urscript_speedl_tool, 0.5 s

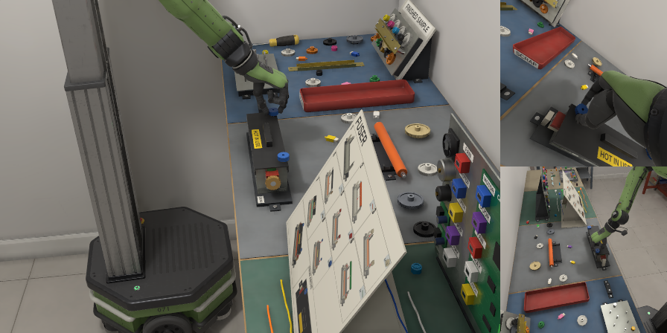R 11 743 1446, -1 100 2, 100 1 8, 8, tips 14 32 124, 15 67 125, 7 44 70, -10 42 62. Base. Camera 843, -3 53 85, 100 6 0

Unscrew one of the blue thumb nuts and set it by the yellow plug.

speedl(in_tool([0.000, 0.000, 0.000, 0.00, 0.00, 0.00]), a=5)
rq_move(255)
set_thumb([-0.009, 0.007, 0.001])
set_index([0.009, -0.005, -0.002])
set_middle([0.000, 0.000, 0.000])
set_ring([0.000, 0.000, 0.000])
set_base([0.000, 0.000, 0.000])
